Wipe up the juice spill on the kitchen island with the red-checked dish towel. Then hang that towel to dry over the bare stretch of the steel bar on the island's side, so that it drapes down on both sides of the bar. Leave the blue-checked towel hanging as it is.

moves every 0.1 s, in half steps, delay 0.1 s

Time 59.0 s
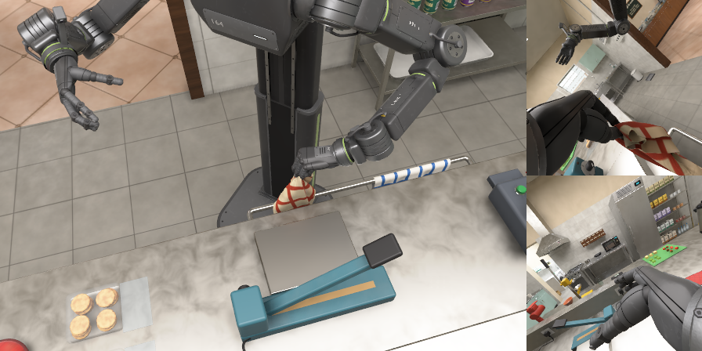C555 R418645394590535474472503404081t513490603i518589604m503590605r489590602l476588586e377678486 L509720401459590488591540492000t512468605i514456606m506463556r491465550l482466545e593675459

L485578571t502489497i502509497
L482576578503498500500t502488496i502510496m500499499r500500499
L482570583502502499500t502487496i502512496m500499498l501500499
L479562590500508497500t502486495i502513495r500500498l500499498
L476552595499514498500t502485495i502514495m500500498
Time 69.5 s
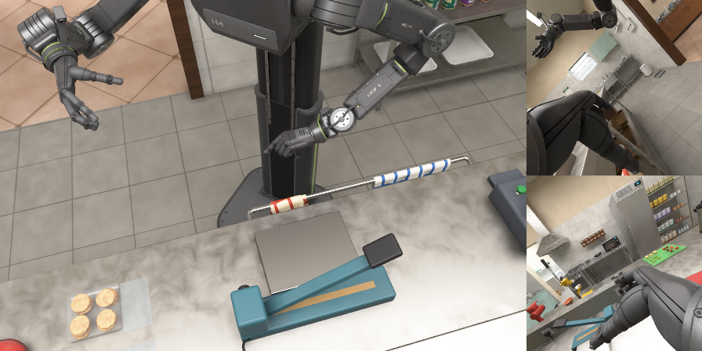C555 R418645394590535474472503404081t513490603i518589604m503590605r489590602l476588586e377677486 L500749440456589488588545513060t513511603i513412604m506463562r492466555l482467550e590673472

hold
hold
hold
hold
L502502499
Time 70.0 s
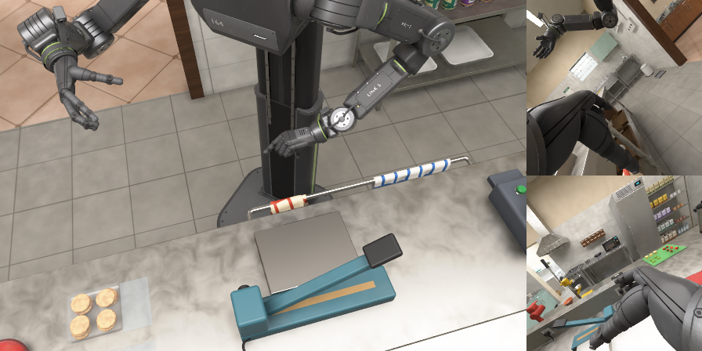C555 R418645394590535474472503404081t513490603i518589604m503590605r489590602l476588586e377678486 L500749440456589488588545513060t513511603i513412604m506463562r492466555l482467550e590673472

hold
hold
hold
hold
hold
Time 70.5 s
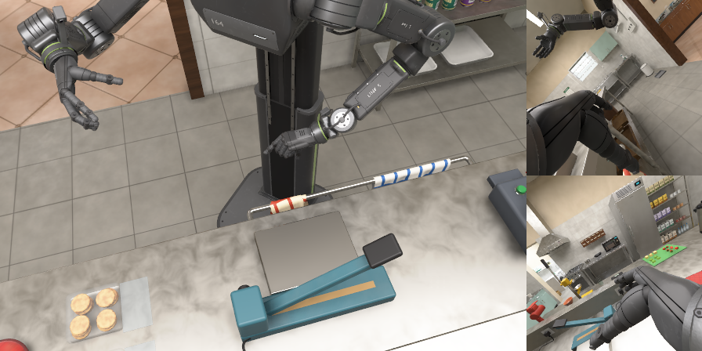C555 R418645394590535474472503404081t513490603i518589604m503590605r489590602l476588586e377678486 L500749440456589488588545513060t513511603i513412604m506463562r492466555l482467550e590674472

hold
hold
hold
hold
hold
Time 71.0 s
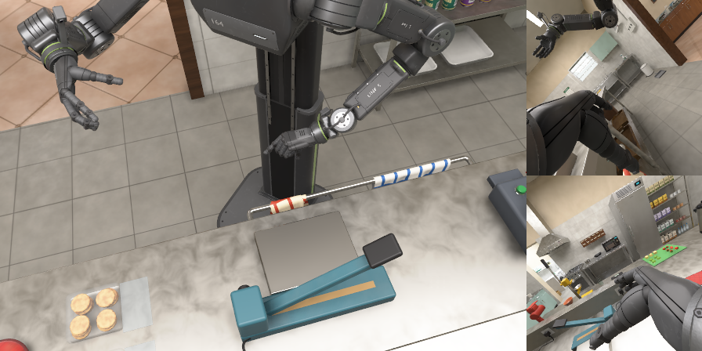C555 R418645394590535474472503404081t513490603i518589604m503590605r489590602l476588586e377678486 L500749440456589488588545513060t513511603i513412604m506463562r492466555l482467550e590674472

hold
hold
hold
hold
hold
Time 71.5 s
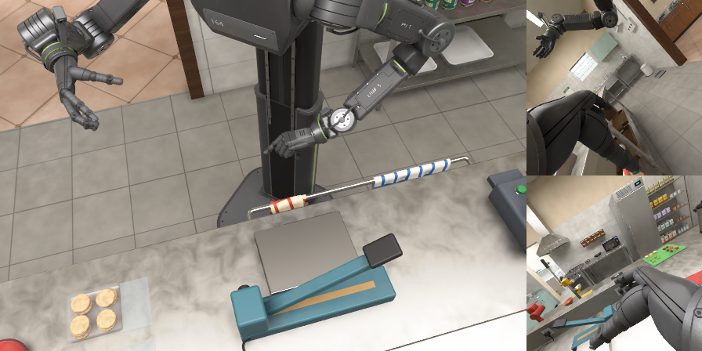C555 R418645394590535474472503404081t513490603i518589604m503590605r489590602l476588586e377678486 L500749440456589488588545513060t513511603i513412604m506463562r492466555l482467550e590674472

hold
hold
hold
hold
hold
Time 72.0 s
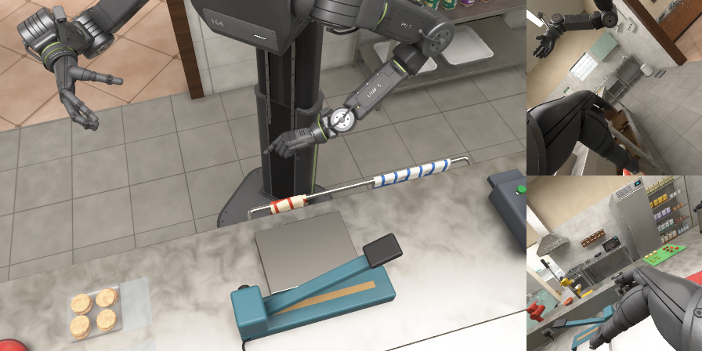C555 R418645394590535474472503404081t513490603i518589604m503590605r489590602l476588586e377678486 L500749440456589488588545513060t513511603i513412604m506463562r492466555l482467550e590674472

hold
hold
hold
hold
hold
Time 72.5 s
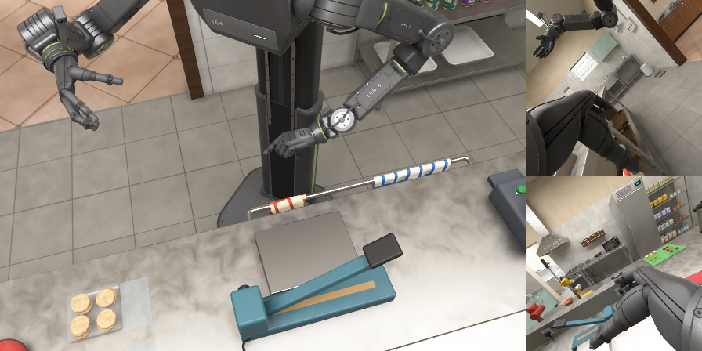C555 R418645394590535474472503404081t513490603i518589604m503590605r489590602l476588586e377678486 L500749440456589488588545513060t513511603i513412604m506463562r492466555l482467550e590674472

hold
hold
hold
hold
hold
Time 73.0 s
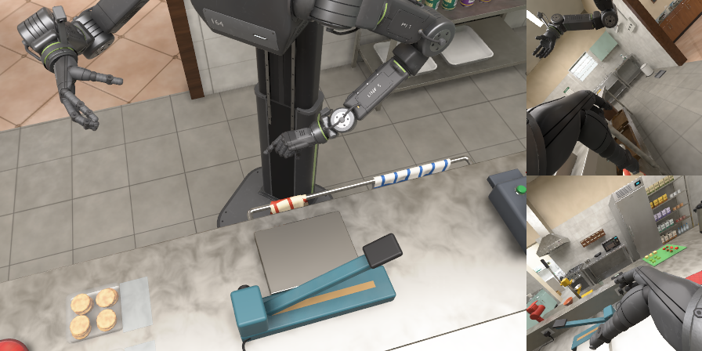C555 R418645394590535474472503404081t513490603i518589604m503590605r489590602l476588586e377678486 L500749440456589488588545513060t513511603i513412604m506463562r492466555l482467550e590674472

hold
hold
hold
hold
hold
